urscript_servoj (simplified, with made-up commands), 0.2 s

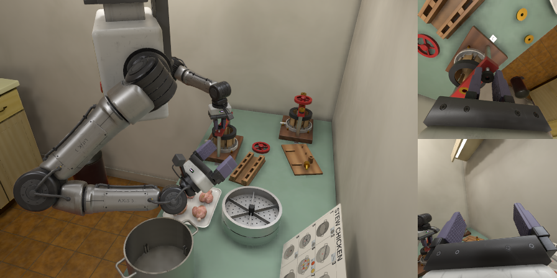R joints -59 10 25 139 -8 44 35, 199 -324 1256, 82 28 49, 28 -96 9, 94. L joints 30 47 -62 121 47 -91 -28, 357 210 1023, 0 0 -100, -100 2 0, 23. Torso joints 666. Base. Camera -6 -991 1757, 21 81 -54, 97 -25 0
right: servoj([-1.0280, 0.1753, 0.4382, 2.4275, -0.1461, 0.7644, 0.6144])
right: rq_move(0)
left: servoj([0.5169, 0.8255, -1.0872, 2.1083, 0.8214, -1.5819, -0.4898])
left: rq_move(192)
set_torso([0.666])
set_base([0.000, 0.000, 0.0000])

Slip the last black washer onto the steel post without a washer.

left: servoj([0.5103, 0.8221, -1.0920, 2.0952, 0.8122, -1.5692, -0.4955])
left: rq_move(254)
